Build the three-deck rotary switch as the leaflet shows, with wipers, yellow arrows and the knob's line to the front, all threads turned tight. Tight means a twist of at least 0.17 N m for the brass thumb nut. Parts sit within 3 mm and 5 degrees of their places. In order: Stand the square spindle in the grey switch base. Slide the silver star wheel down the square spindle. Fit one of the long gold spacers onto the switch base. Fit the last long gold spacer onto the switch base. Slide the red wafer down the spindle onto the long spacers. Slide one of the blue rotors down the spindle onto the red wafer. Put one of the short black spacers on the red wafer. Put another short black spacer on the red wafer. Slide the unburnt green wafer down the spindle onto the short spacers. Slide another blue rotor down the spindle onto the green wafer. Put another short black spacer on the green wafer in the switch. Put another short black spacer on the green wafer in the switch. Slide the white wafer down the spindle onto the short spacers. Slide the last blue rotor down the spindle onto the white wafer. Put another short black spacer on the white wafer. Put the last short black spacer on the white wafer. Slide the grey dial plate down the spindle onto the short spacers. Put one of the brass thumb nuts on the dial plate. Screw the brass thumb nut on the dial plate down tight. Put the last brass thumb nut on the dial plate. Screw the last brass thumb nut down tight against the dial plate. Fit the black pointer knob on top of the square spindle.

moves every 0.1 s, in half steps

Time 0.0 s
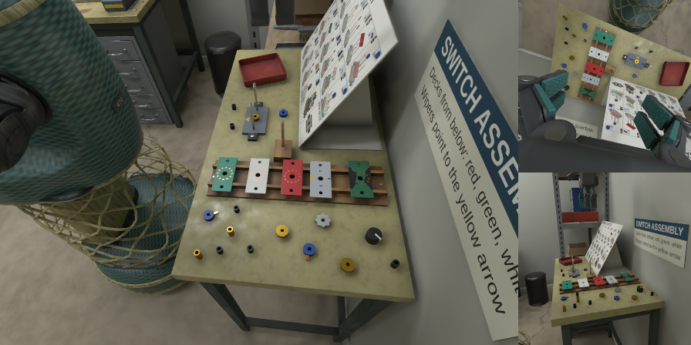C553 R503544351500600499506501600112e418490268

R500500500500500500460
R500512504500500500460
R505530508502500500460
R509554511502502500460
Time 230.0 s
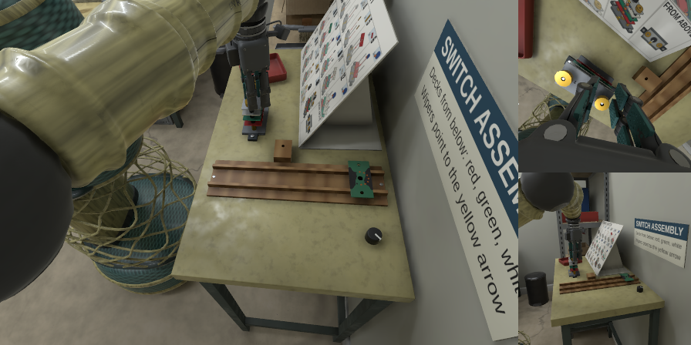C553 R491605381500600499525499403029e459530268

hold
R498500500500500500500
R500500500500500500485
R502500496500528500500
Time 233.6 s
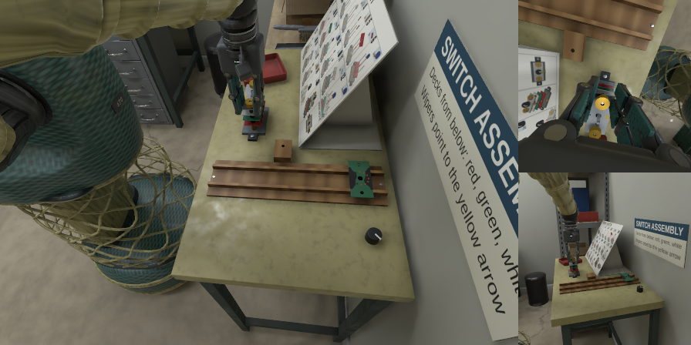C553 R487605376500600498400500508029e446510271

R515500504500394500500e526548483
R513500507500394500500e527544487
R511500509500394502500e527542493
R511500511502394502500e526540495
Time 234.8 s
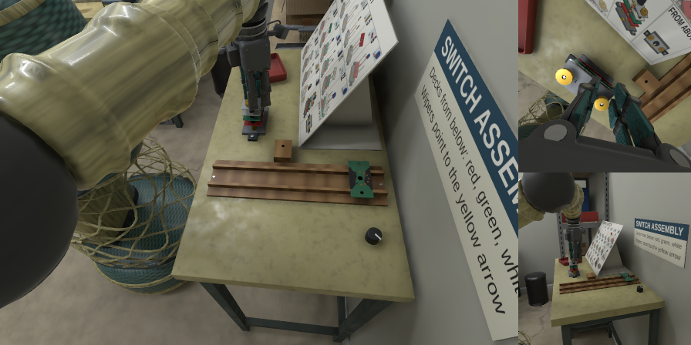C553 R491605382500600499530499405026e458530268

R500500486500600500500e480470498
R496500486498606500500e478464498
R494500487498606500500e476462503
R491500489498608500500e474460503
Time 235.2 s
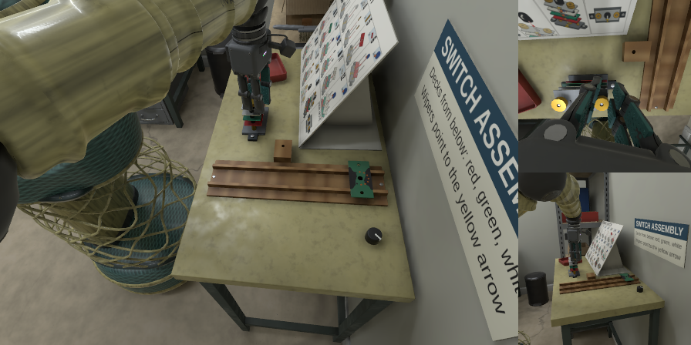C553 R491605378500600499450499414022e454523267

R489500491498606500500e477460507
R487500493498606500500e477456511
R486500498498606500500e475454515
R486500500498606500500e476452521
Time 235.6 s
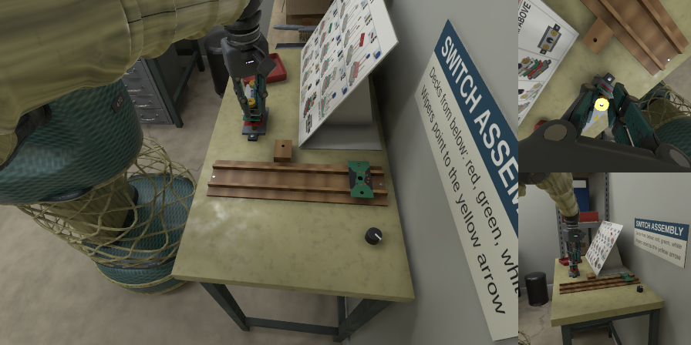C553 R488605376500600499403500477022e448514269

R486500504498606500500e477450525
R487500507498606500500e477446531
R487500509500608500500e476444535
R489500513500608500500e476442541
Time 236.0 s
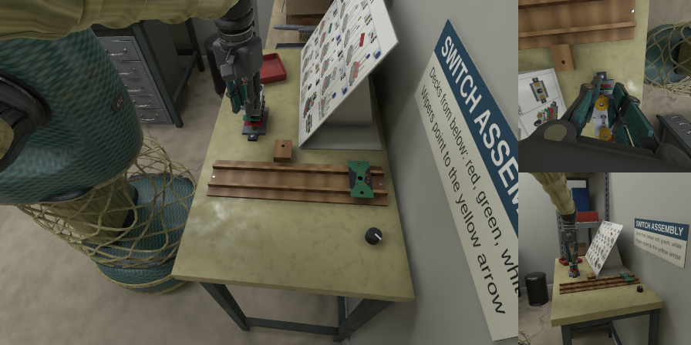C553 R484605377500600499417501555022e442503275

R492500515500606500500e475442549
R494500517500606500500e474440555
R496500519498608498500e473438563
R500500520498610498500e470436572
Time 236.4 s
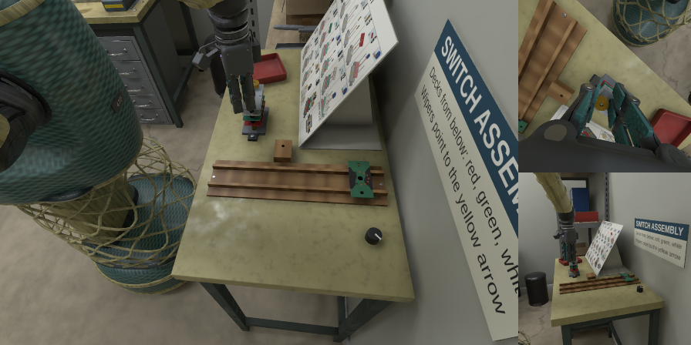C553 R483605379500600499483501599022e437490286

R504500520500614498500e467436582
R506500517500604498500e467440582
R505500511500562498500
R502500504500510500510
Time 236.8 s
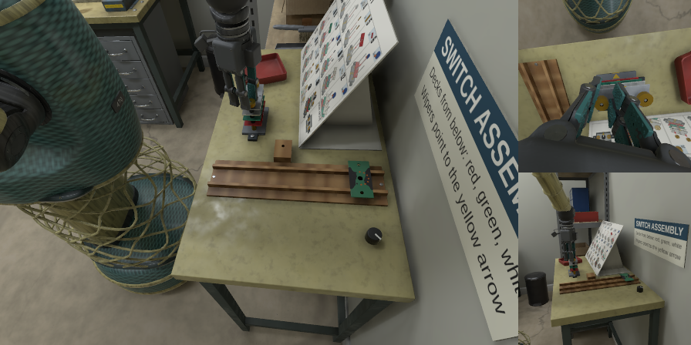C553 R483605382500600499549502587022e430478301

R500500496500448500507e518528460
R497500488500402500500
R498500482500386500500e535564418
R500500484500388500500e534568424
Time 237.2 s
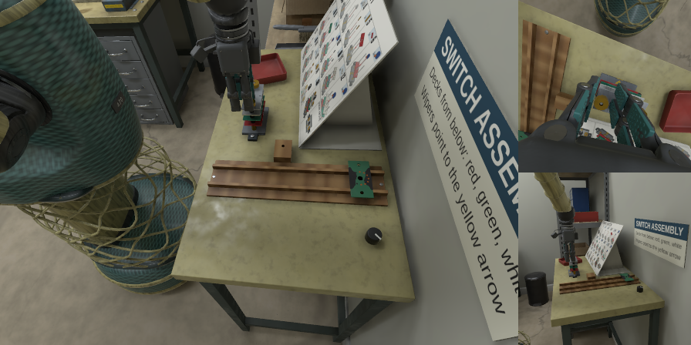C553 R483605380500600498494502600029e436488288

R505500487500392502500e531564436
R507500487500392502500e528562445
R511500489500394500500e527558451
R511502491500394500500e526558459
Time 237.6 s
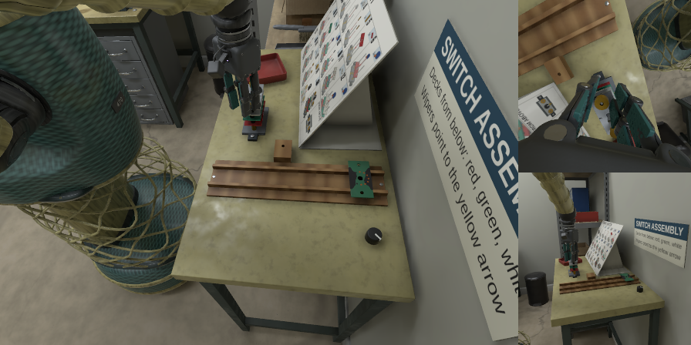C553 R484605377500600499429501571029e442502276

R513502494500394502500e527554467
R516500496500394502500e525552473
R516500500500394500500e526548477
R513500505500394500500e526548483
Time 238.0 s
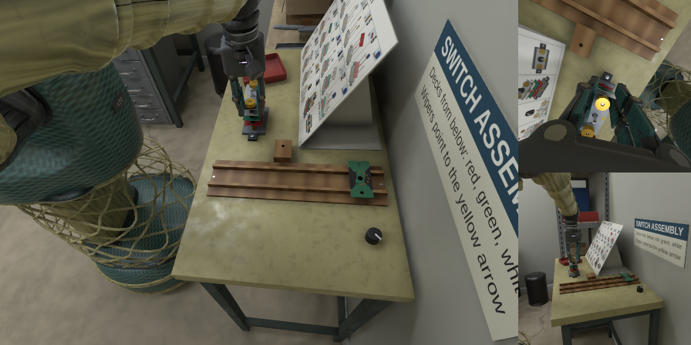C553 R488605376500600499401500487029e448513269

R513500507500394500500e525544487
R513502509500394500500e525542493
R511500511502394500500e524538495
R507500513500394502500e524538497
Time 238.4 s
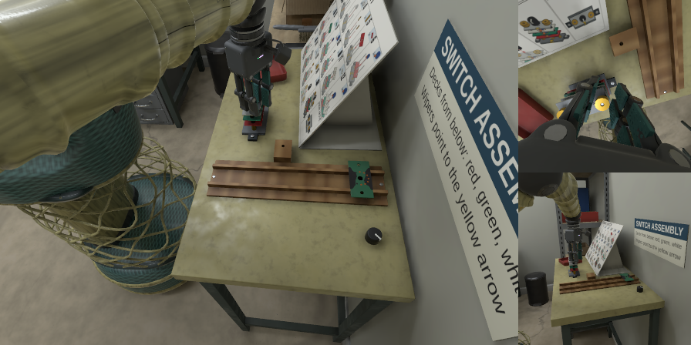C553 R490605378500600499441499419029e453522267

R506500513500394500500e524538501
R502502516500394500500e524536501
R500500516500396502500e522532502
R499500512502422500500e514524502
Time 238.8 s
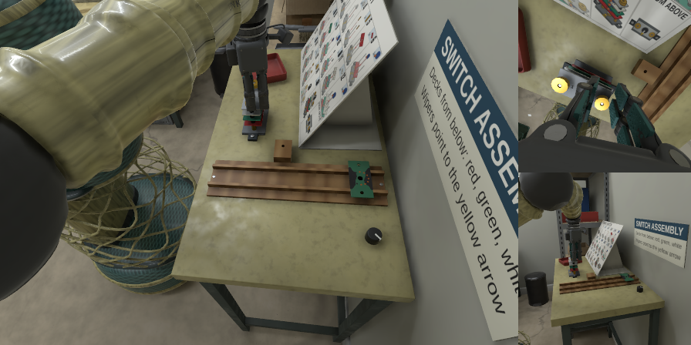C553 R491605381500600498518498402029e459530268

R498500504500466500500
R498500500500492500500
hold
R500500502500502500485
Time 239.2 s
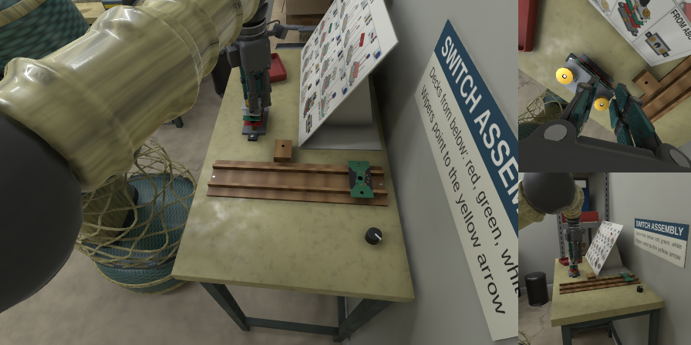C553 R491606382500600499533499406029e459532268

R500500496500528500500
R501500490500570500500e485480496
R498498486500598500500e479472494
R496498486500606500500e478466498
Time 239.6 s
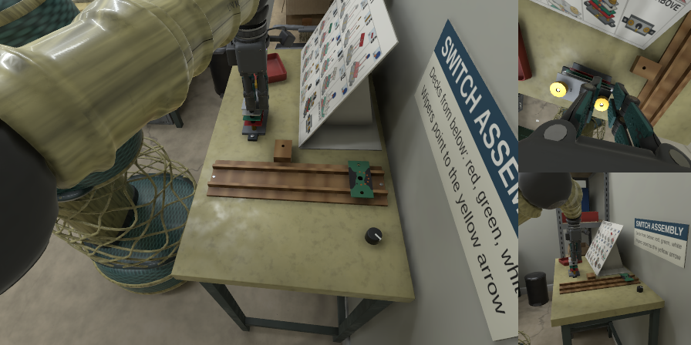C553 R491606380500600499488499401022e457528267

R495498489498606500500e478464500
R491498489498606500500e476462503
R491498493498588500500e480466504
R496498496498546500490
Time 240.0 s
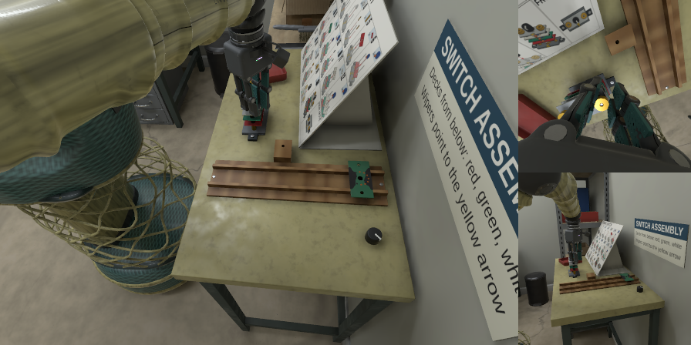C553 R490606377500600499423499436022e452520267

hold
R500498502500502500500
hold
hold
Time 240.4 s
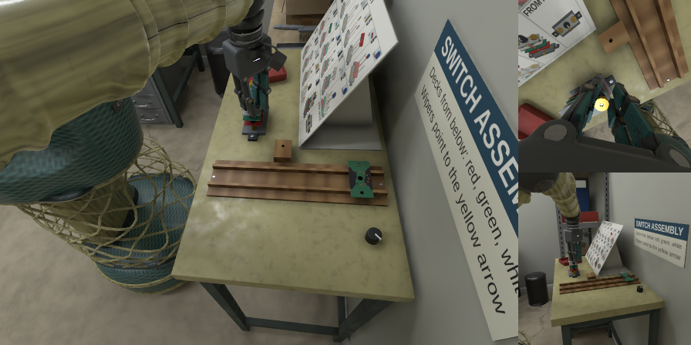C553 R489606377500600499419499441022e451519267

hold
R494498501500542500500
R490498497500586500500e481464510
R486498500500602500500e477460515
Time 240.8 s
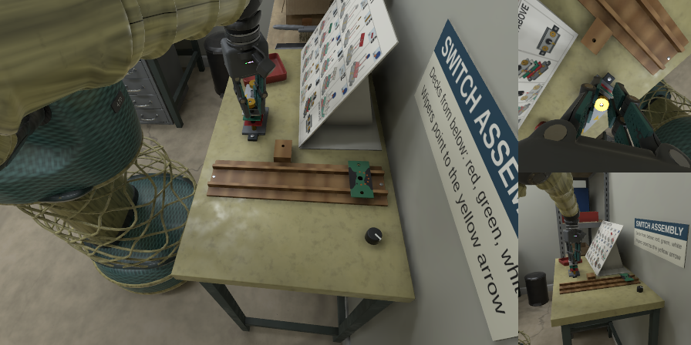C553 R488606376500600499402500479022e449515268

R486498502500604500500e476454519
R487498506500604500500e477450525
R487498507498602500500e477448531
R489498511500604500500e476446537
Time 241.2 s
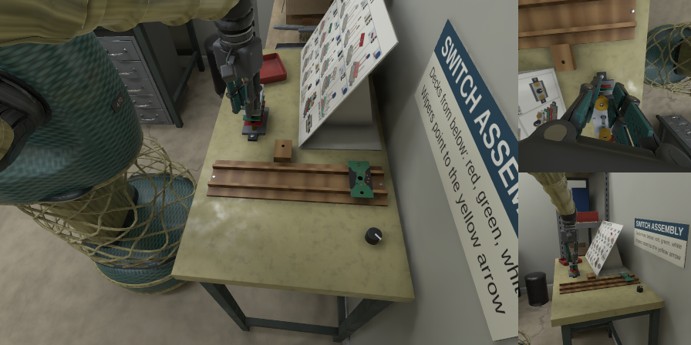C553 R484606377500600499416501554022e444505273

R489498513500604500500e476446541
R494498515500604500500e477444547
R496498517500602498500e474442555
R498500518500602498500e473440561
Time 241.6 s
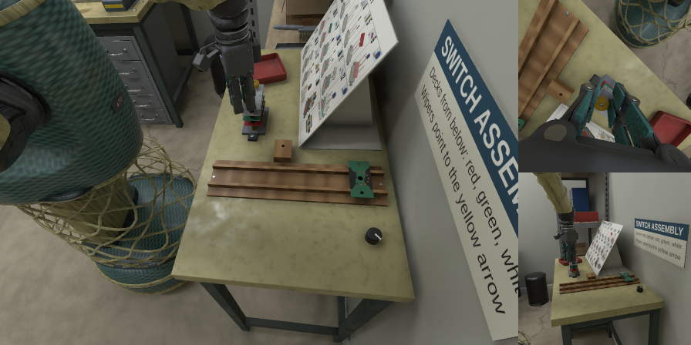C553 R483606379500600499479501598022e438493283

R500498518500596498500e473444563
R503498512500560500500
R503498506500520500500
hold
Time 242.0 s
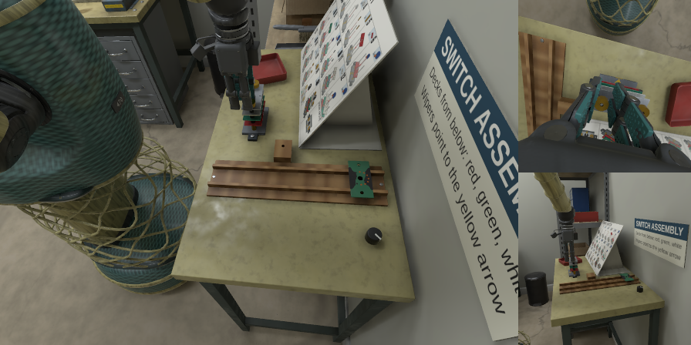C553 R482606381499600499516501599022e435485291

R502498502500500498500
hold
hold
R505498510500540498500
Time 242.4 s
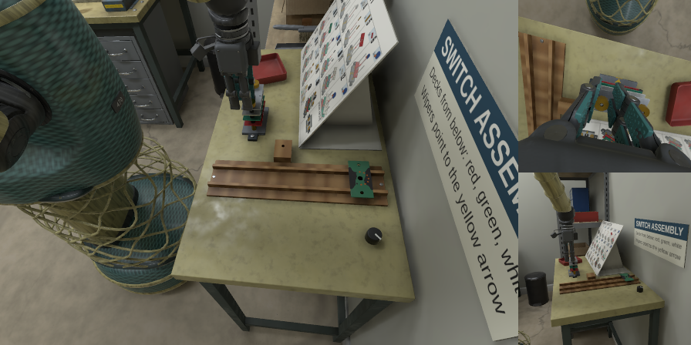C553 R483606381499600499521501598022e435485291

R506500513500576498500e477458561
R505500511498556498500e483472542
Re494490519
R502498502500502500500
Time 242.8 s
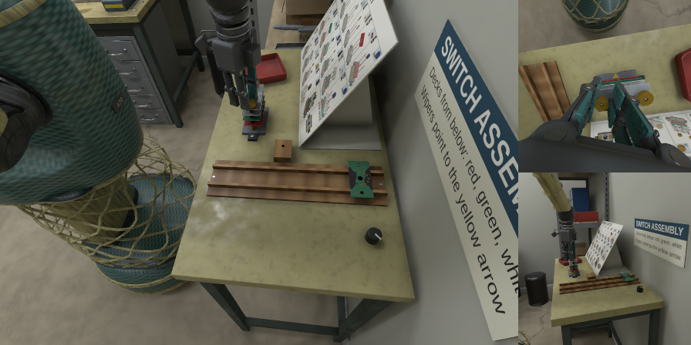C553 R483606382500600498552501586022e431479300

hold
R502498502500492500510
R500498496500456500507
R497498490500418500500e527544439
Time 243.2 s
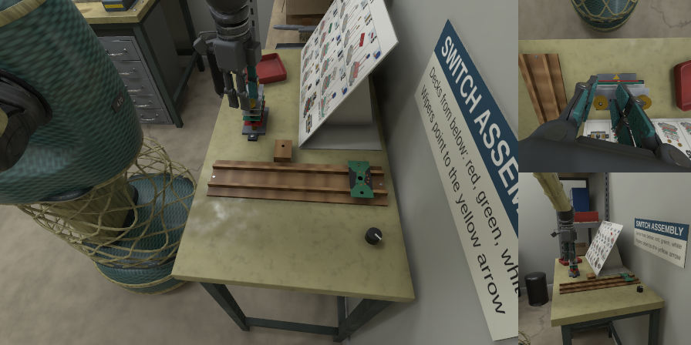C553 R483605382500600498532502595029e432481297

R496500484500402500500e532558426
R500502484500398502500e533562430
R503502488500398502500e529560438
R505500489500398500500e526558445
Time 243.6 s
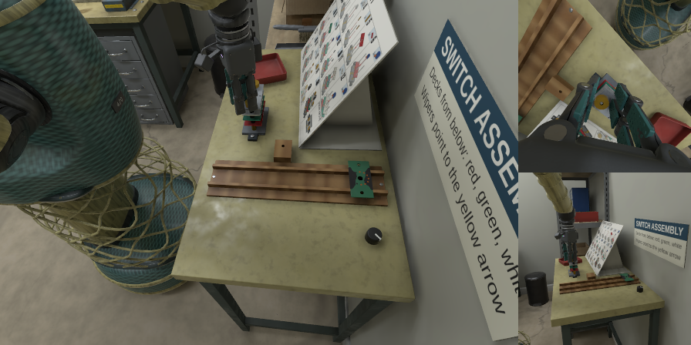C553 R483606379500600499456501590029e439494282

R507500487500400500500e525556451
R509500489500398502500e525556457
R511500493500398502500e524554465
R514500496500400500500e523550471
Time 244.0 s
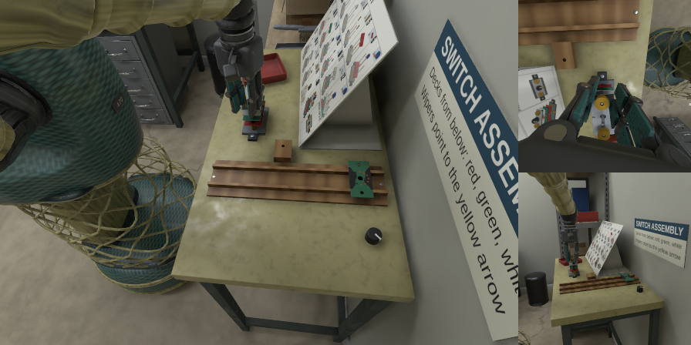C553 R485605376500600499406500533029e444506272

R514500498500400500500e524548477
R514500498500406500500e522542481
R508500501500442500500e513526489
R502500502500484500485e504506498
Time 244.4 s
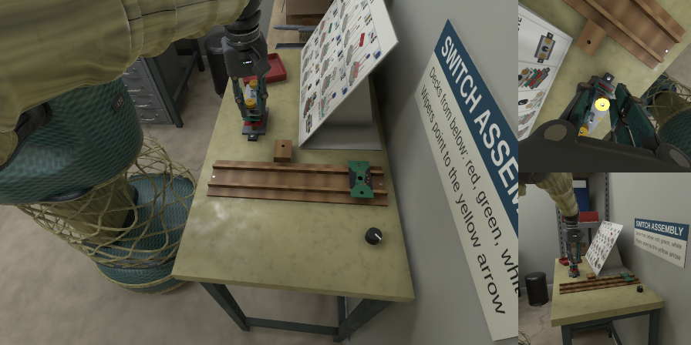C553 R488606376500600499402500480029e449515269

R496500502500520500500
R494500501500540500500
R496500500500532500500
hold
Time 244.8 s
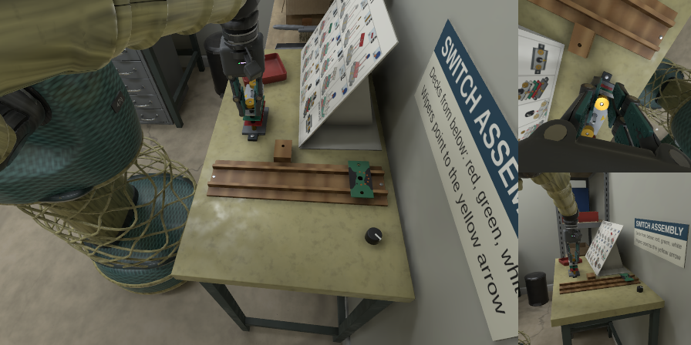C553 R487606376500600499400500499022e447512270

hold
R496500502500530500500e494490505
R492500503500560500500
R490500503500570498500e484468516
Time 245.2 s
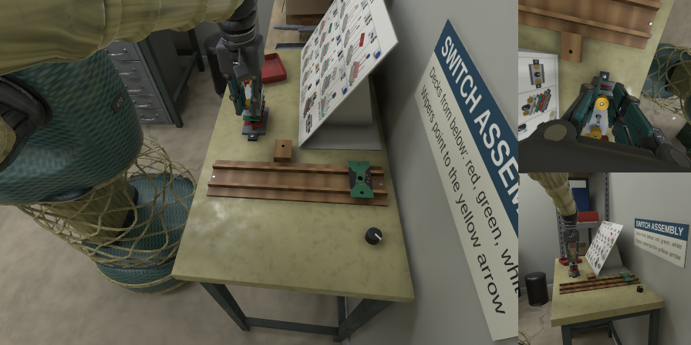C553 R486606376500600499404500528022e445509271

R492500505500566498500e488472515
R496500504500540500500
hold
hold
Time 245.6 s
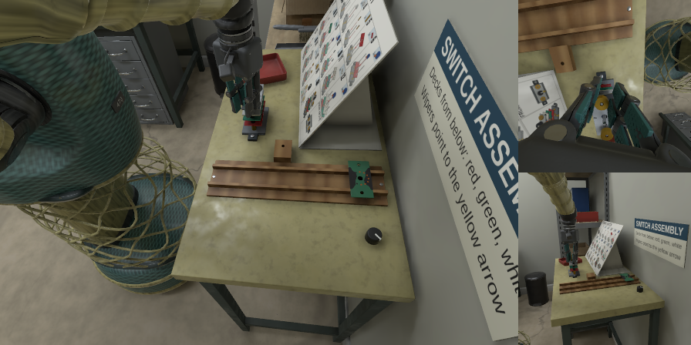C553 R485606377500600499413501550022e444505273

R498500504500530500500
R495500507500560500500
R493500509500568500500e485464528
R495500509500564500500e487468526
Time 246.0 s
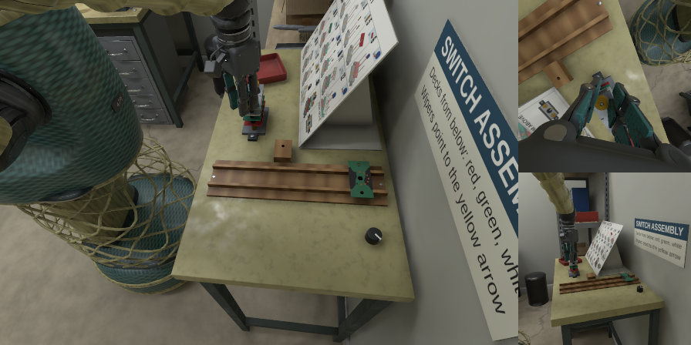C553 R484606377500600499435501576022e441499277

R497500506500540500500e492480519
hold
hold
hold
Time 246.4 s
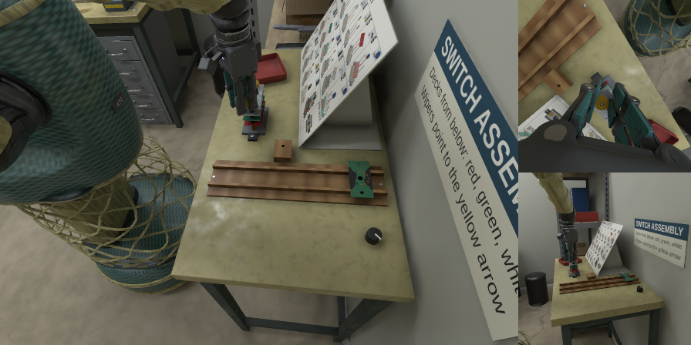C553 R483606378500600499450501587022e440497279

R499500506498530500500
R497500510498558500500e486466534
R497500512498568498500e484464538
R499500512500564498500
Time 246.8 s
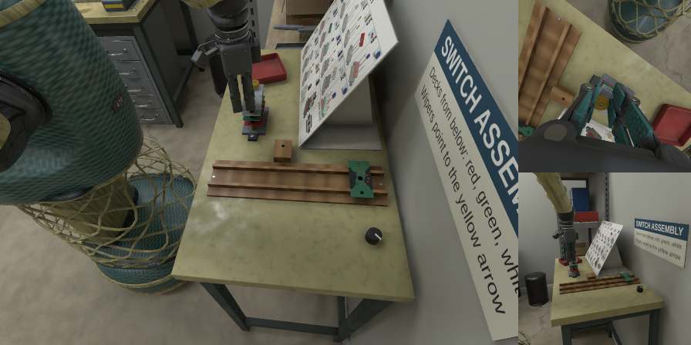C553 R483606380500600498488502599022e438491285

R501500508500540500500
hold
hold
R501500506500528500500
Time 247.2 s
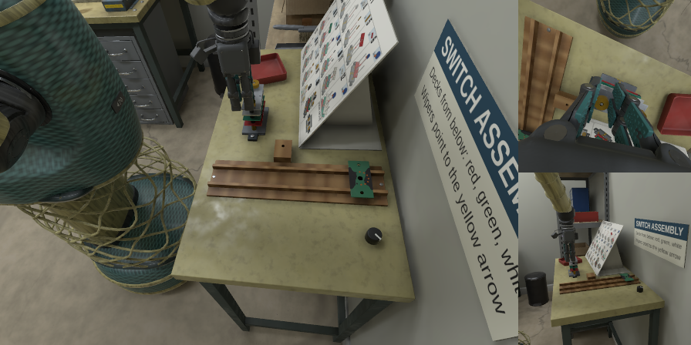C553 R483606380500600499503501600022e436488288

R501500512500558500500e484468538
R504500514500568498500e481464546
R503500512500564498500e481466548
R503500508500540500500
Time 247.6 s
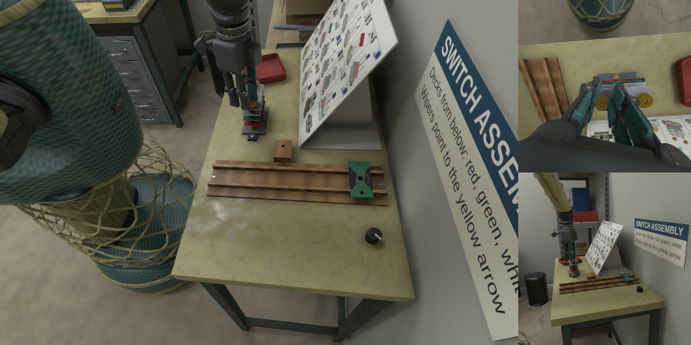C553 R483606382500600498548502588022e432481297

hold
hold
R498500496500450500500
R497500488500402500500e530554428
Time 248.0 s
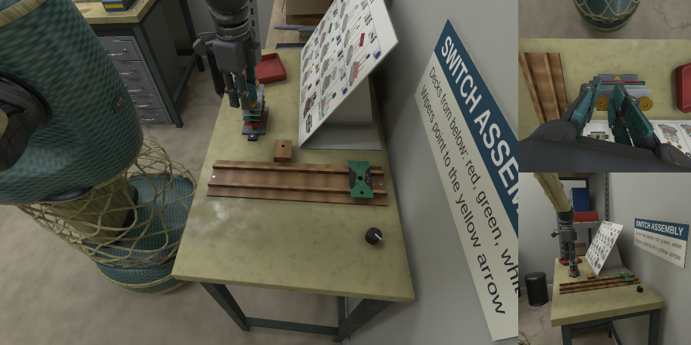C553 R483606381500600498528502596022e433482296

R498498486502384502500e537570415
R502498486502384502500e534570424
R507500487502388500500e531566434
R509500489502390500500e528564443
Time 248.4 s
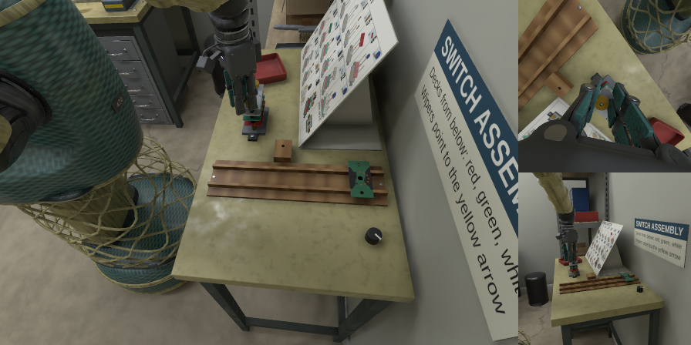C553 R483606378500600498447501585022e440496280

R511500491502392502500e527562451
R513500493500392500500e527560457
R515500494500390500500e526558465
R516500498502392500500e525554471
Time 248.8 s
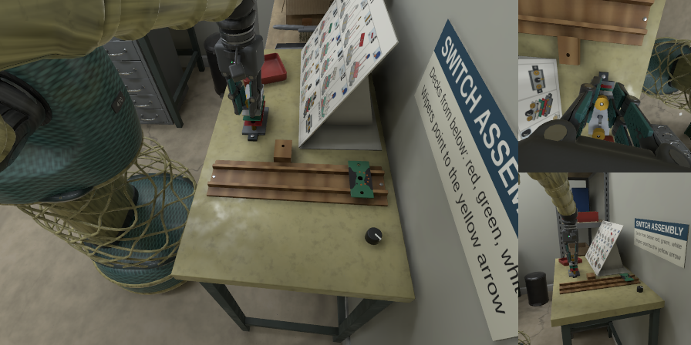C553 R486606376500600498404500529022e445508271

R516500500502392500500e526552477
R517500504502392500500e527550485
R515500506502392500500e525548487
R513500509502394500500e525546493
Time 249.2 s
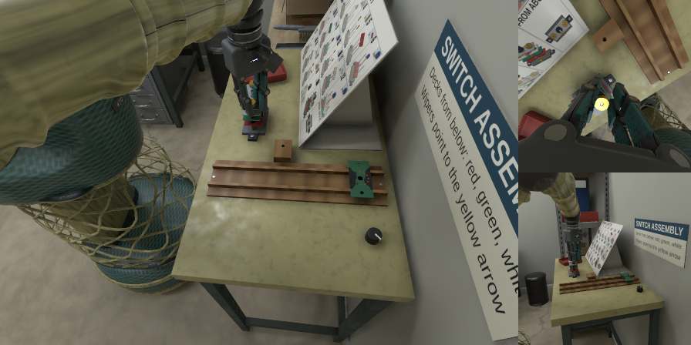C553 R489606377500600498418499442022e451519268

R511500511502394500500e526544497
R509500513502394500500e524540497
R508500515502392500500e524538499
R504500516502392500500e524540501
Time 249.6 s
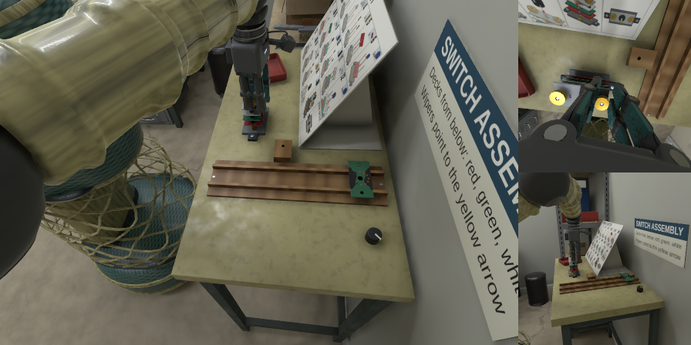C553 R491606380500600498486498401022e456527267

R502500516502394502500e522536502
R499500512502420502500e516528502
R499500506502462500500
R500500502
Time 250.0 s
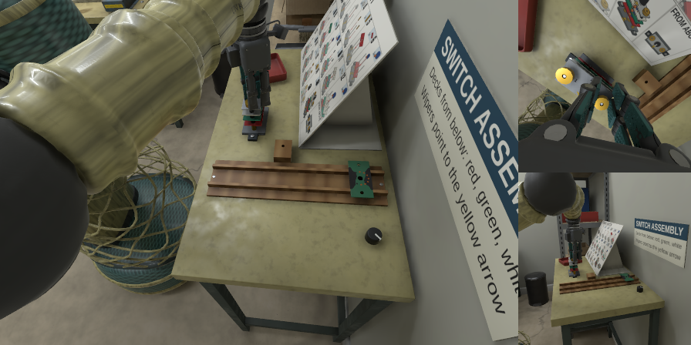C553 R491606382500600498532498405022e460532268

hold
hold
R502500496500538500500
R503500490500578500500e483476496
R501500488500592500500e481476496
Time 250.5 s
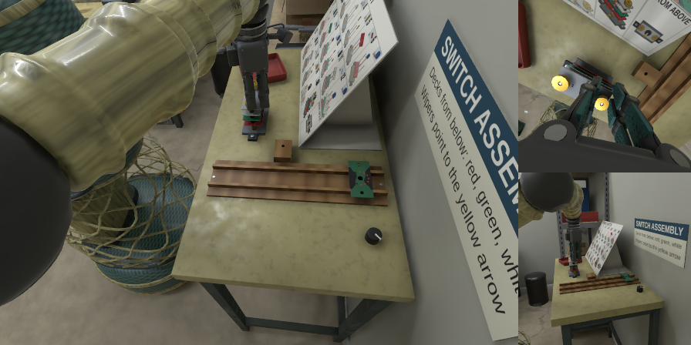C553 R491606380500600499504499400022e458530267

R499500488500592500500e481474496
R497500488500592498500e480470498
R495500490498592498500e480468500
R493500491498592500500e480466504
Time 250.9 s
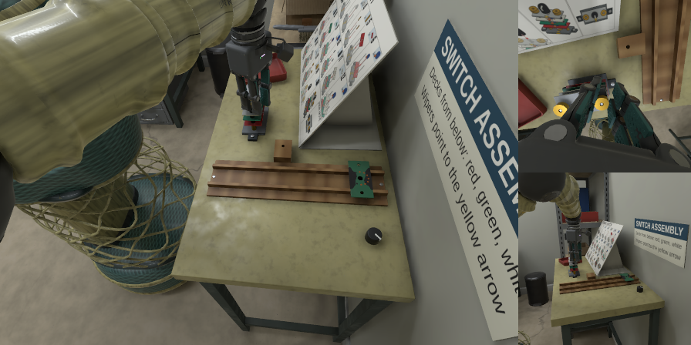C553 R490606378500600499438499421022e453524267

R491500493498584500500e481466506
R496500496498552500500e489478505
R500500500498518500500
hold
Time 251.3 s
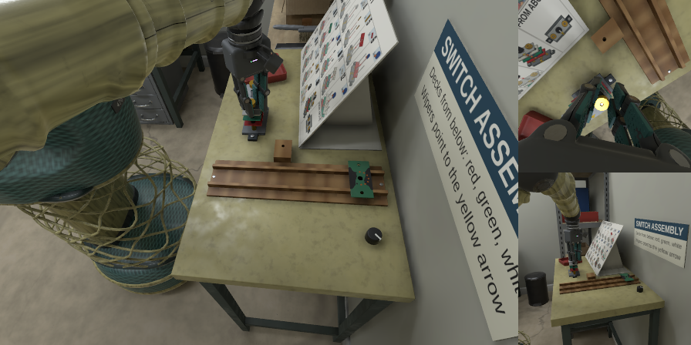C553 R489606377500600499413499451022e451519267

hold
R498500500500532500500
R494500499500560500500e487474506
R490500499500570498500
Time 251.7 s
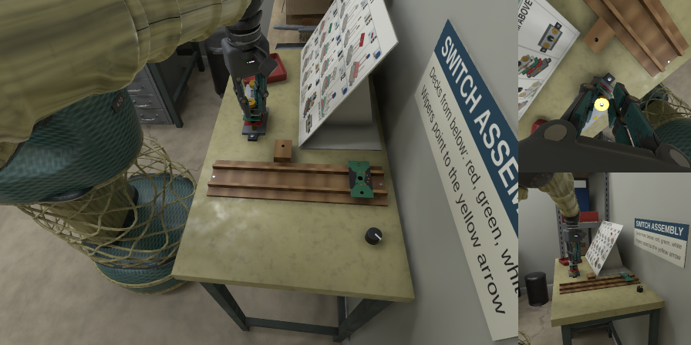C553 R488606376500600499404499471024e449517268

R492498499500568500500e485472510
R494498501500544500500e493486507
hold
hold
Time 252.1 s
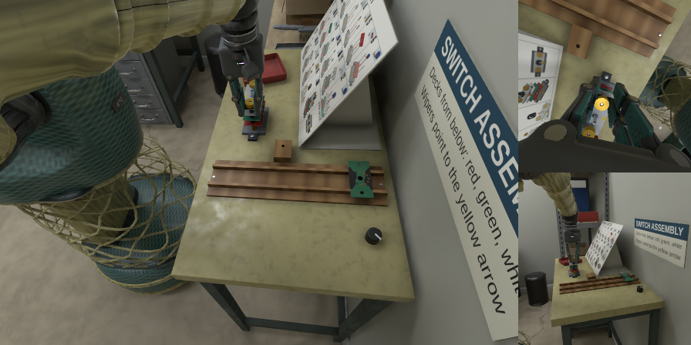C553 R487606376500600499400500503024e447513269

hold
R502498502500500500510
R502498502500500500506
hold
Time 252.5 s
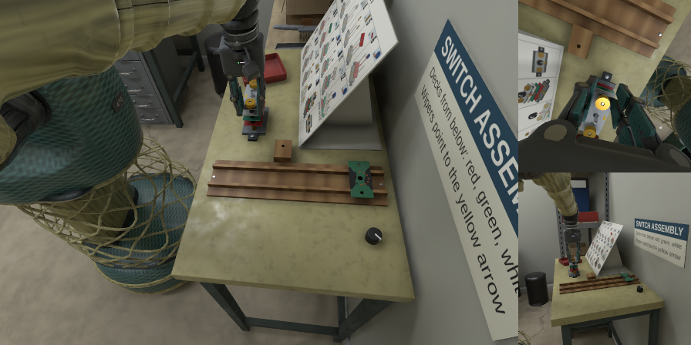C553 R487605376500600499400500503030e447513269

hold
hold
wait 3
R498476500
R504454496500500500512
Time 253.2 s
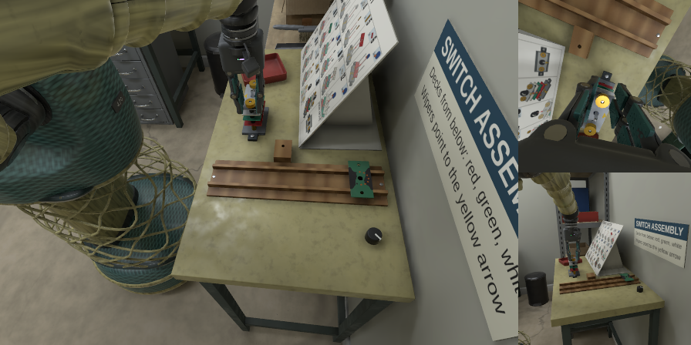C553 R487602376500600499400500503030e447512269

R523448471
R546460445500502500500e474512463
R560484425e479528454
R564508421e487536457
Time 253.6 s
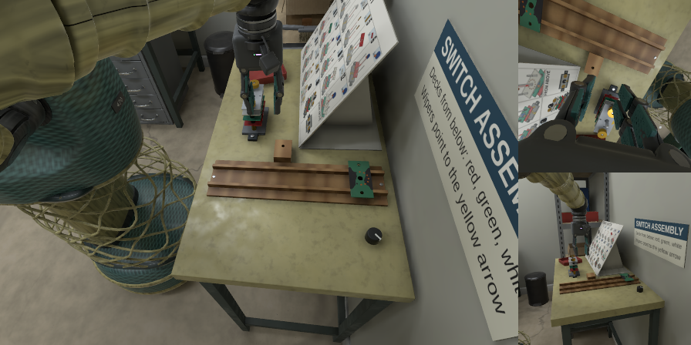C553 R497596363500600499400500504042e441514262

R566518420498502500500e490536461
R566522420e490532465
R566522420500502498500e493532469
R568522420500504498500e495532472
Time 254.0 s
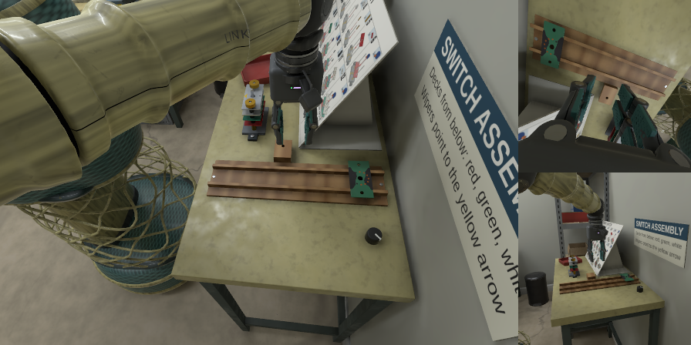C553 R512600345499600499400499505042e439522254

R567522418e495530476
R567524418498502498500e498528480
R566522420498502498500e500528484
R566522420498502498500e502526486
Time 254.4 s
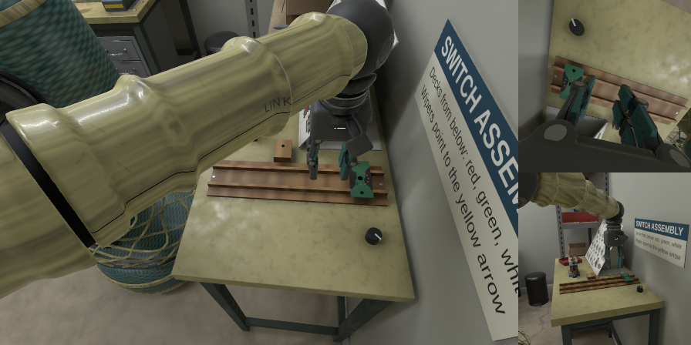C553 R526605327499600499400499507042e439528249

R568522420500502498500e505526489
R568524420500504498500e507526491
R564532423e511528495
R557540431e514524498
